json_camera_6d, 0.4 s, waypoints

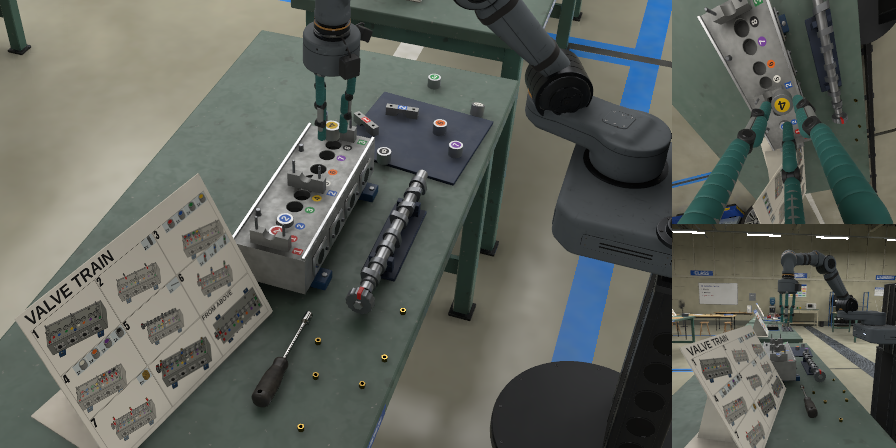R -13 -184 1811, -3 75 66, 100 1 4, 37. Base. Camera 1320, 1 -75 -66
{"arm": {"position": [-0.013, -0.184, 1.811], "rotation": [-0.027, -0.665, 0.746, 0.999, 0.005, 0.041], "gripper": 0.037}, "base": [0.000, 0.000, 0.000]}

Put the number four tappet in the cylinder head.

{"arm": {"position": [-0.067, -0.103, 1.854], "rotation": [-0.160, -0.650, 0.743, 0.987, -0.101, 0.124], "gripper": 0.031}, "base": [0.000, 0.000, 0.000]}
